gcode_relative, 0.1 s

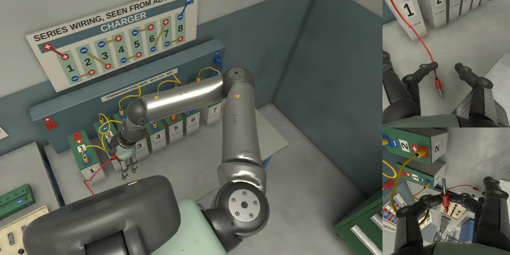R 517 -72 1016, 28 32 -91, -91 -22 -36, 9, tips 0 -16 128, 23 79 145, 0 11 130, -23 77 145. L 378 67 838, 66 -54 -52, -67 -74 -8, 34, tips 0 27 145, 23 -102 129, 0 -25 146, -23 -103 129. Base. Camera -35 -39 1918, 48 -31 -82, -51 -86 2

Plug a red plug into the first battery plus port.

T1 G91 G1 X5.1 Y-4.9 Z8.7 A-1.0 B-1.9 C3.5 S0.0
T2 G91 G1 X0.1 Y0.2 Z-0.4 A0.0 B0.0 C0.0 S34.2
